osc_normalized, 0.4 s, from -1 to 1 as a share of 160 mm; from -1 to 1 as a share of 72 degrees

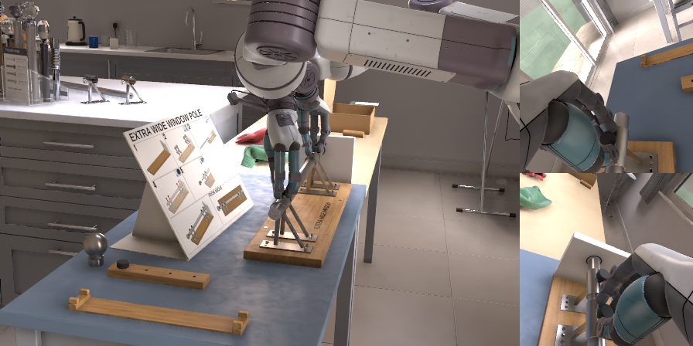R 703 -296 144, -2 -7 -100, -17 -98 7, 17, tips 21 39 153, 34 77 154, 8 76 155. L 613 131 144, -6 4 -100, 66 -75 -7, 17, tips 22 -38 153, 34 -76 154, 9 -76 154. Base. Camera 93 1379 533, 40 -88 -26, -91 -42 3

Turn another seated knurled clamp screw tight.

[0.001, -0.004, -0.002, 0.000, 0.001, 0.422, 0.55, 0.001, -0.037, 0.002, -0.003, 0.024, 0.001, 0.001, 0.035, 0.002, 0.001, 0.007, 0.001, 0.003, -0.002, 0.426, 0.60, 0.002, 0.024, 0.001, 0.002, -0.026, 0.001, 0.000, -0.022, 0.001, 0.000, 0.000, 0.000]
